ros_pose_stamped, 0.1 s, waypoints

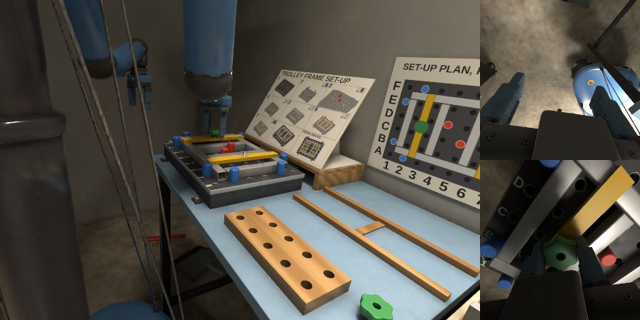R 431 43 107, 0 0 -100, 44 -90 0, 43. L 434 464 132, 0 0 -100, 0 -100 0, 94. Base. Camera -244 -519 331, 78 52 -34, 58 -81 9
right_pose: {position: {x: 0.4307, y: 0.0428, z: 0.1069}, orientation: {x: -0.975, y: -0.223, z: 0.001, w: 0.001}}
right_gripper: {position: 0.0430}
left_pose: {position: {x: 0.4336, y: 0.4641, z: 0.1315}, orientation: {x: 1.000, y: 0.000, z: 0.000, w: 0.000}}
left_gripper: {position: 0.0940}
base: {forward: 0.0000, left: 0.0000, turn_left: 0.000}

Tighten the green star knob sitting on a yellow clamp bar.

right_pose: {position: {x: 0.4297, y: 0.0432, z: 0.1072}, orientation: {x: -0.990, y: 0.141, z: 0.000, w: 0.001}}
right_gripper: {position: 0.0330}
left_pose: {position: {x: 0.4331, y: 0.4643, z: 0.1316}, orientation: {x: 1.000, y: 0.000, z: 0.000, w: 0.000}}
base: {forward: 0.0001, left: 0.0004, turn_left: 0.000}
